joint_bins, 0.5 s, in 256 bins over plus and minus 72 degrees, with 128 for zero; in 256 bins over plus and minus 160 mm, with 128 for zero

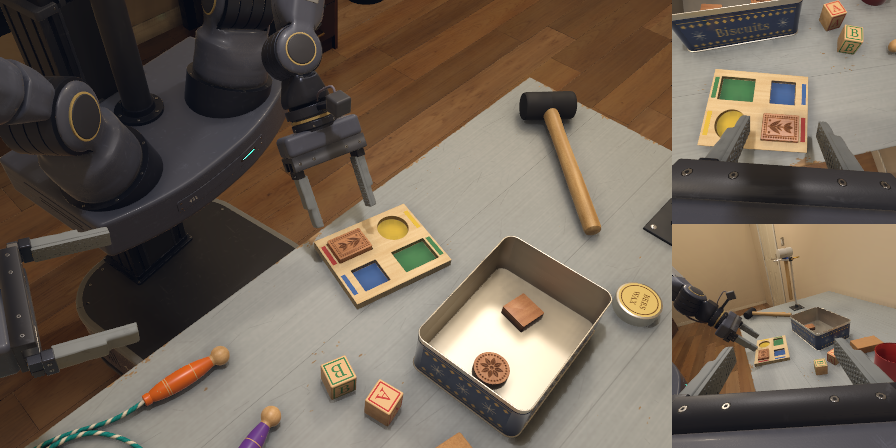R joints 64 17 17 92 56 95 61, 416 -371 242, 48 87 -14, 87 -49 -8, 110. L joints -26 31 13 119 88 -27 89, 456 -37 84, 58 -27 -77, -42 -91 0, 74. Torso joints 377. Camera 814 -539 762, -39 53 -76, 81 59 0

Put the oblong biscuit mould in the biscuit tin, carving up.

128 128 128 128 128 128 128 255 128 129 128 127 127 128 129 172 128
